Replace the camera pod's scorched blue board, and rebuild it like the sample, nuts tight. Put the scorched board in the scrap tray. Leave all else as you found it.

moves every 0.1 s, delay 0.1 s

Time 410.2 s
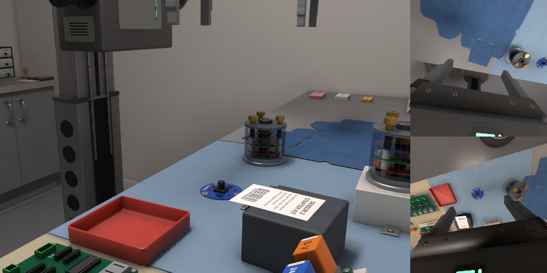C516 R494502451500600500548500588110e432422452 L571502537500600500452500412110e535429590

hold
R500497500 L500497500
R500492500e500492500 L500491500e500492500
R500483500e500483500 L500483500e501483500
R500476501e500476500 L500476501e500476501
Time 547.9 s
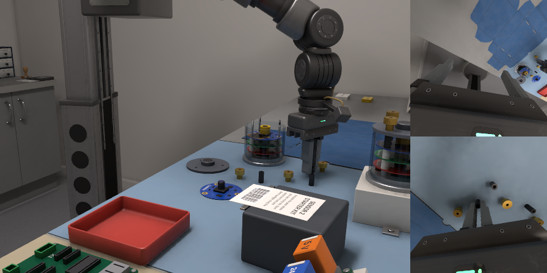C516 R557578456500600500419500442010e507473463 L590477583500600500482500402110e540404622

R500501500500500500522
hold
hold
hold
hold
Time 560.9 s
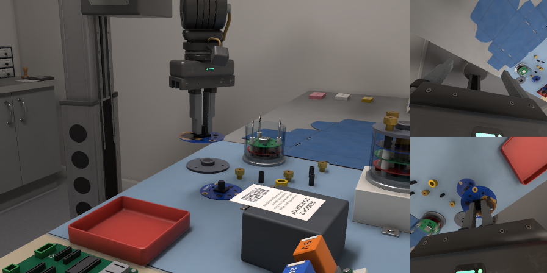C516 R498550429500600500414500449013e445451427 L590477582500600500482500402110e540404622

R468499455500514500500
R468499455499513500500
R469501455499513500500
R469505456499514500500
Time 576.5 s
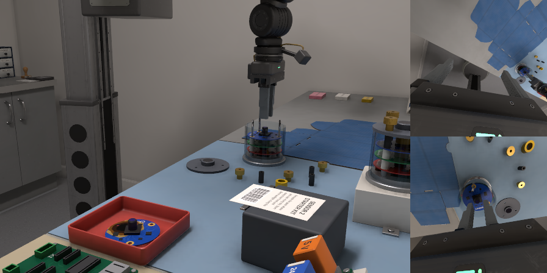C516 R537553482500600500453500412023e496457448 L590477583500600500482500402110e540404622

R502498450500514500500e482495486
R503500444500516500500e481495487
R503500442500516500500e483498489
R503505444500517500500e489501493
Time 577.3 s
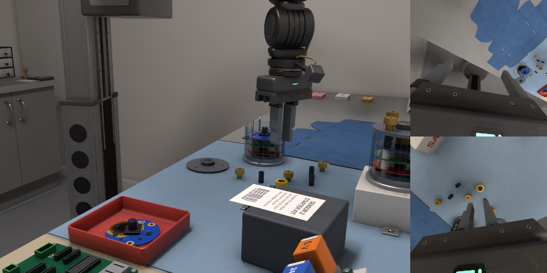C516 R538559441499600500418500442023e486458441 L590477583500600500482500402110e540404622

R501533493499511499500
R500518500500506500500
R500507502500502500500
hold
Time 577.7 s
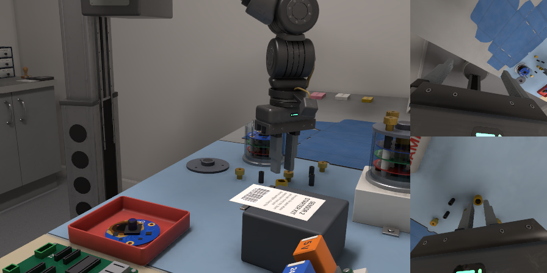C516 R539571438499600500411499454023e488467444 L590477582500600500482500402110e540404622

hold
hold
R500500500500500500509
hold
hold
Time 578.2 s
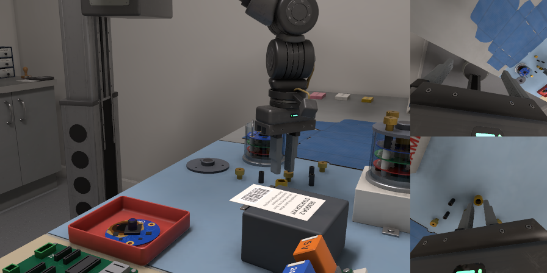C516 R539571438499600500411500454023e489468444 L590477582500600500482500402110e540404622

hold
R499502501
R500506501
R500511501
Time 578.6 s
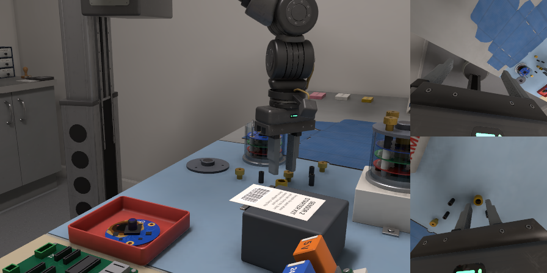C516 R539572438499600500411500454032e489468444 L590477583500600500482500402110e540404622

R500516501
R500517500
R500514500
R499509500
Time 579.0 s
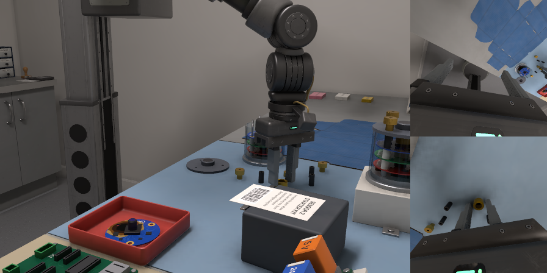C516 R539578438499600500411499454032e490471447 L590477583500600500482500402110e540404622

hold
hold
hold
R500500500500500500488
hold
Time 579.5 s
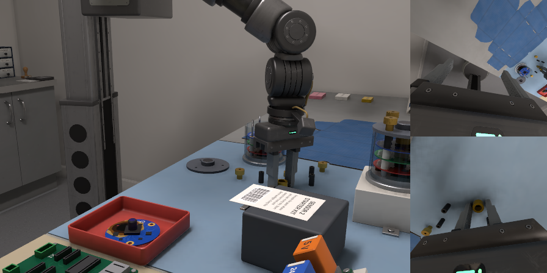C516 R539580439499600500411500454032e490473447 L590477583500600500482500402110e540404622

hold
hold
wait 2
R500496501500499500496
R500490501
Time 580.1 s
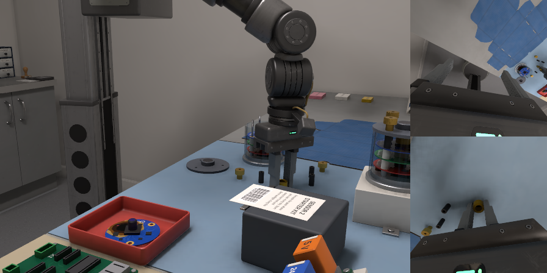C516 R539580438499600500411500454023e490473447 L590477583500600500482500402110e540404622

R500480501500496499500
R500467502500492499500
R499457505500488500500
R500452511500486501500
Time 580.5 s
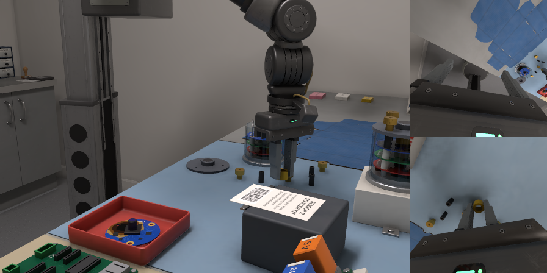C516 R539572439500600500414500449023e488468444 L590477583500600500482500402110e540404622

R499455520500484501500e495468493
R498462530500483500500
R498474540500483500500
R497487547500485501500
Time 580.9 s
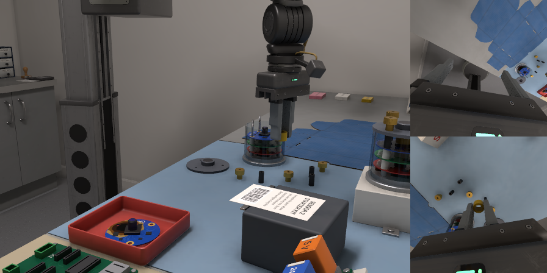C516 R538554446500600499427500431023e485455440 L590476583500600500482500402110e540404622

R497496551501486501500
R498499552501487500500
R498500550500487500500
R497500548500488500500
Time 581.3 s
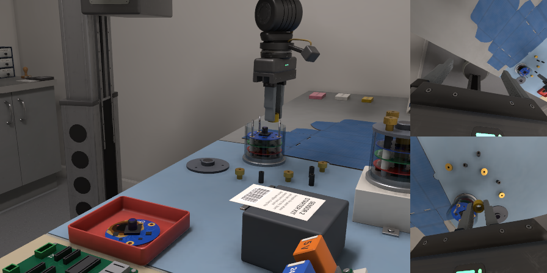C516 R538551466500600500443500418023e489454443 L590477583500600500482500402110e540404622

R497500540500490500500
R498500528501493501500e512499509
R499500516e508498506
R500500506500499500500e504498503
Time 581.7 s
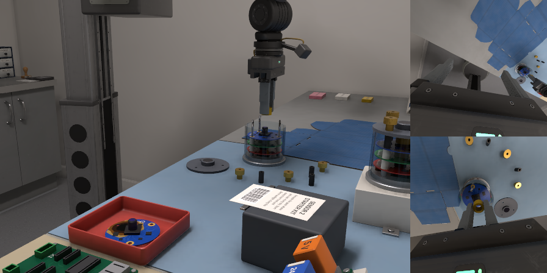C516 R537551483500600500456500410023e495455447 L590477583500600500482500402110e540404622

hold
hold
hold
R500501500
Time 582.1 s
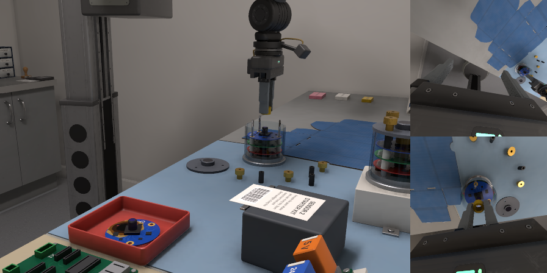C516 R537551484500600500456500410023e497455448 L590477582500600500482500402110e540404622

R500503500
R500505500
R500505500
R500506500
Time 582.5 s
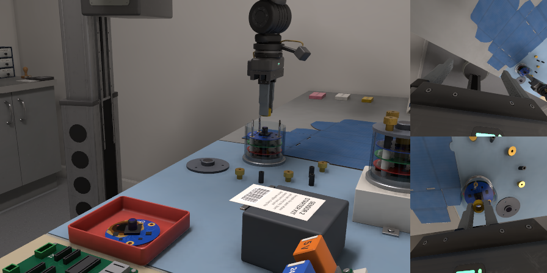C516 R537552484500600500456500410023e497455448 L590477583500600500482500402110e540404622

R499506500500499500500
R499506500
R500505500
R500505500
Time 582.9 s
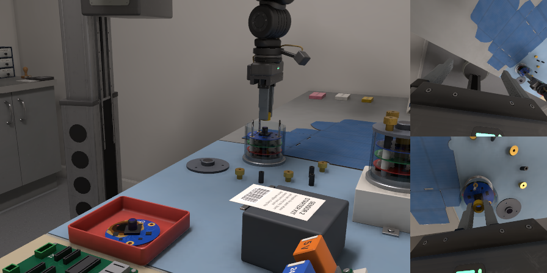C516 R537555484500600500457500410023e497457449 L590477583500600500482500402110e540404622

R500506500
R500506500
R500506501
R499506501
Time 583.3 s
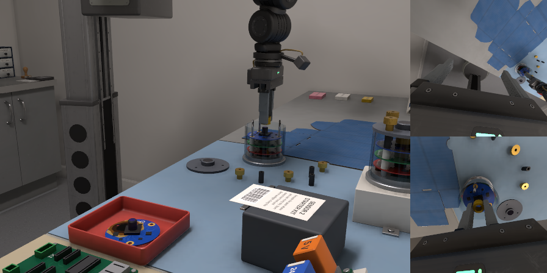C516 R537557484500600500457500410023e497458449 L590477583500600500482500402110e540404622

R499506500
R500505500
R500505500
R500505500
